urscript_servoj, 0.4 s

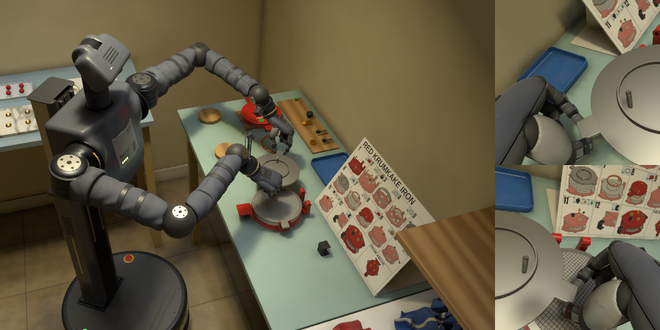R joints 79 5 -85 87 45 -72 86, 562 144 98, -2 26 -96, 100 8 0, 9, tips 16 30 124, 16 64 125, 6 45 63, -10 43 56, -22 42 51. L joints 85 79 -93 107 74 -45 44, 545 360 97, 2 -26 -97, -100 -8 0, 10, tips 15 -29 124, 15 -63 125, 7 -45 63, -10 -42 56, -22 -42 51. Torso joints 690. Base. Camera 809 -1081 1295, -20 73 -66, 96 29 4
servoj([1.3813, 0.0850, -1.4896, 1.5114, 0.7795, -1.2626, 1.5065]) # right
rq_move(230) # right
set_thumb([0.016, 0.030, 0.124]) # right
set_index([0.016, 0.064, 0.125]) # right
set_middle([0.006, 0.045, 0.063]) # right
set_ring([-0.010, 0.043, 0.056]) # right
set_little([-0.022, 0.042, 0.051]) # right
servoj([1.4784, 1.3706, -1.6161, 1.8615, 1.2943, -0.7813, 0.7644]) # left
rq_move(228) # left
set_thumb([0.015, -0.029, 0.124]) # left
set_index([0.015, -0.063, 0.125]) # left
set_middle([0.007, -0.045, 0.063]) # left
set_ring([-0.010, -0.042, 0.056]) # left
set_little([-0.022, -0.042, 0.051]) # left
set_torso([0.690])
set_base([0.000, 0.000, 0.0000])

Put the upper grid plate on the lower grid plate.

servoj([1.3889, 0.1869, -1.4946, 1.4727, 0.8941, -1.0940, 1.2631]) # right
rq_move(255) # right
set_thumb([0.022, 0.069, 0.105]) # right
set_index([0.023, 0.024, 0.104]) # right
set_middle([0.006, 0.044, 0.063]) # right
set_little([-0.021, 0.041, 0.052]) # right
servoj([1.4592, 1.3155, -1.6169, 1.9887, 1.0212, -0.8901, 1.1836]) # left
rq_move(255) # left
set_thumb([0.020, -0.069, 0.105]) # left
set_index([0.023, -0.026, 0.104]) # left
set_ring([-0.010, -0.042, 0.057]) # left
set_little([-0.021, -0.042, 0.051]) # left
set_base([0.000, 0.000, -0.0003])
